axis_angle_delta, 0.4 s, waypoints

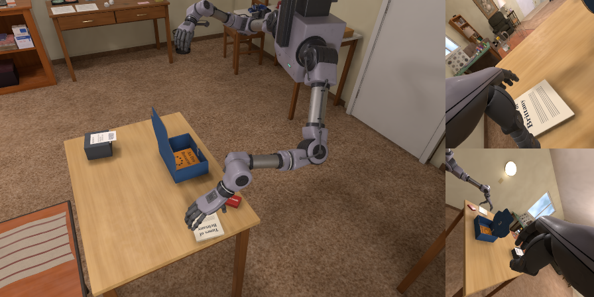R 492 -331 1107, 29 35 -89, 34 83 44, 30, tips 15 24 125, 22 69 126, 5 69 125, -13 70 121, -33 70 109. L 535 524 818, 3 0 -100, -99 -13 -3, 96, tips 15 22 118, 27 -116 118, 5 -117 119, -17 -117 115, -42 -112 96. Base. Camera 637 1200 1702, -17 -75 -64, -98 21 2

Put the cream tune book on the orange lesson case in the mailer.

right position: 0.0 0.0 0.0; gripper: 3.0; thumb: 0.0 0.1 0.0; index: 0.0 -0.1 0.0; middle: 0.0 0.0 0.0; ring: 0.0 -0.1 0.0; little: 0.0 -0.1 0.0
left position: -0.2 -0.7 -4.8; rotation: 0.47 -0.04 0.88 0.6; thumb: 0.0 0.0 0.0; index: 0.0 0.0 -0.1; middle: 0.0 0.0 0.0; ring: 0.0 0.0 0.0; little: 0.0 -0.1 0.0
base: 0.0 0.0 0.0
